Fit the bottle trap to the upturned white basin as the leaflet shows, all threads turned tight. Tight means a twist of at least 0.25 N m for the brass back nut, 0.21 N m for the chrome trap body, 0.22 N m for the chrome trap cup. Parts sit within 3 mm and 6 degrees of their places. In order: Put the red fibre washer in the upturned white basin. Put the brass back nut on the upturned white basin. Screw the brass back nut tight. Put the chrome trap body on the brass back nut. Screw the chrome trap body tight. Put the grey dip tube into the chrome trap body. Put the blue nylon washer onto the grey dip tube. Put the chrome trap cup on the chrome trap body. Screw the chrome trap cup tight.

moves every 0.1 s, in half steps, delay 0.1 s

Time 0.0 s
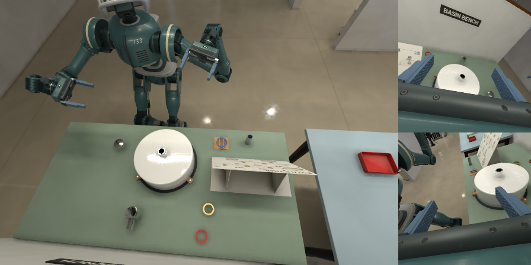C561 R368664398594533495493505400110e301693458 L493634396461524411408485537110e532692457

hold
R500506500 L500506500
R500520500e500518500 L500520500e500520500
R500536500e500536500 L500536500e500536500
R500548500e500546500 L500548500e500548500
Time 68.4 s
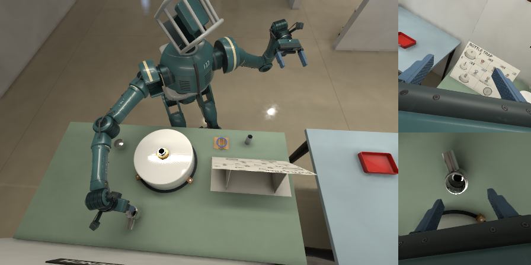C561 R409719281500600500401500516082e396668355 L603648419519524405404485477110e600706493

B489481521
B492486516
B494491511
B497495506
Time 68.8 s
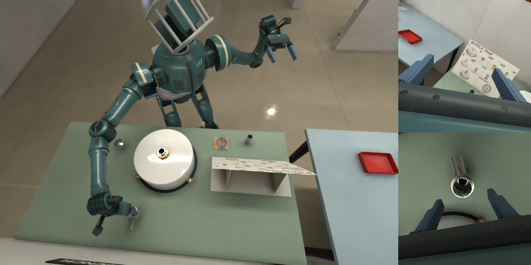C561 R411719277500600500400500510082e394668350 L596648428525524406406485471110e588706501

hold
hold
hold
hold
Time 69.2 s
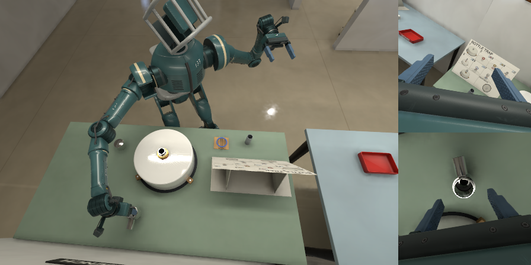C561 R411719277500600500400500509082e393668350 L595648429526524407406485470110e586706503

R500502500
R501516502
R501532502
R502550503
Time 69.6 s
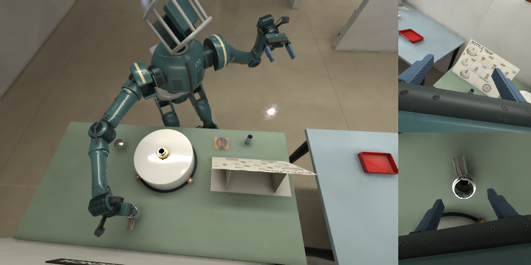C561 R412721277500600500400500509082e393668350 L595648430526524407406485470110e586706503

R504558502
R503554501
R503546501
R501540502
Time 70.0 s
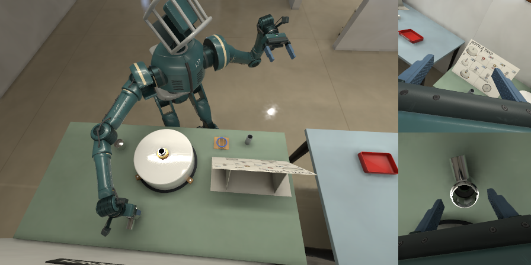C561 R412732277500600500400500509082e393672350 L595648430526524407406485470110e586706503

R500534500
R499524498
R500514500
hold
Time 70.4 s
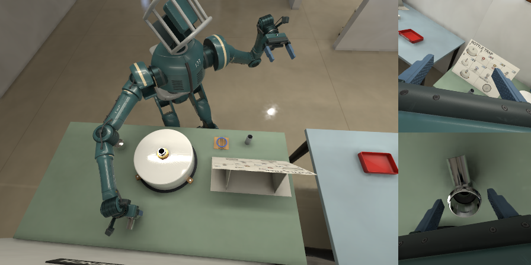C561 R412739277500600500400500509082e394675350 L595648430526524407406485470110e586706503

hold
hold
R499500498500500500460
R499500498500500500460
R500500500500500500460
